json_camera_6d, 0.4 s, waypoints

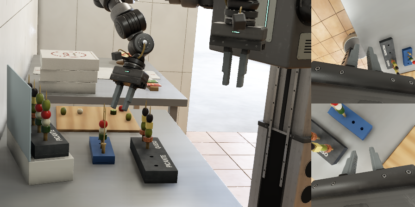R -112 7 1520, -31 93 -22, -87 -18 46, 31. L 168 -50 1057, -8 97 24, -91 -17 39, 20. Camera 490, 7 -97 -24
{"right": {"position": [-0.112, 0.007, 1.520], "rotation": [-0.390, -0.334, -0.858, -0.868, -0.180, 0.464], "gripper": 0.031}, "left": {"position": [0.168, -0.050, 1.057], "rotation": [-0.414, 0.189, -0.890, -0.907, -0.169, 0.386], "gripper": 0.020}}

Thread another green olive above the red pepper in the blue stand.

{"right": {"position": [-0.094, -0.004, 1.689], "rotation": [-0.390, -0.333, -0.859, -0.868, -0.179, 0.463], "gripper": 0.031}, "left": {"position": [0.168, -0.050, 1.057], "rotation": [-0.414, 0.188, -0.890, -0.907, -0.169, 0.386], "gripper": 0.020}}
